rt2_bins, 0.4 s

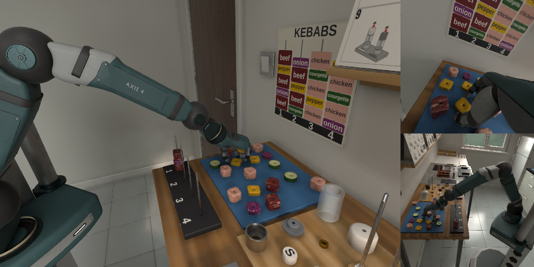R 474 477 30, -12 31 -94, 92 38 0, 26, tips 16 18 124, 15 75 125, 6 44 74. Base. Camera 654 -104 406, -42 81 -41, 90 43 -9

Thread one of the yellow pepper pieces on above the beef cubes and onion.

0 128 128 127 128 128 128 208 128 131 128 128 123 128 128 128 128 128 128 128
